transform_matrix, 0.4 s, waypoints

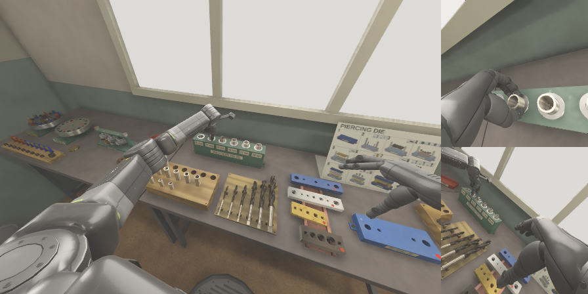R 385 -209 314, 24 29 -93, 81 46 36, 96, tips 15 -12 123, 21 106 124, 4 106 125, -13 107 122, -28 104 102. L 675 321 125, 1 0 -100, -83 -55 -1, 21, tips 14 -29 124, 24 -65 125, 6 -66 125, -10 -43 56, -22 -42 51. Base. Head 21 41. Camera 70 29 627, 70 28 -65, 36 -93 0
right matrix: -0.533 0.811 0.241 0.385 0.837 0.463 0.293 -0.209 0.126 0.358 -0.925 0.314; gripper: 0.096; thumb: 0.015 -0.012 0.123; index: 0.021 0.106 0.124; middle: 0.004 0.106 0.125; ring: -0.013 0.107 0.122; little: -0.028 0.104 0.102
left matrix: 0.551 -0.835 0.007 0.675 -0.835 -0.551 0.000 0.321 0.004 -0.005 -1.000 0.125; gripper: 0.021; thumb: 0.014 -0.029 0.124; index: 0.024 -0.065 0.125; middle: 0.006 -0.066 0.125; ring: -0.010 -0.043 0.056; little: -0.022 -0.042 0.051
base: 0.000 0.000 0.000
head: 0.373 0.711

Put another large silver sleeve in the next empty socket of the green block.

right matrix: -0.533 0.811 0.241 0.386 0.837 0.463 0.293 -0.208 0.126 0.358 -0.925 0.314
left matrix: 0.551 -0.834 0.004 0.675 -0.834 -0.551 0.001 0.321 0.002 -0.004 -1.000 0.126; thumb: 0.014 -0.028 0.124; middle: 0.006 -0.067 0.125; ring: -0.010 -0.042 0.056
head: 0.375 0.711
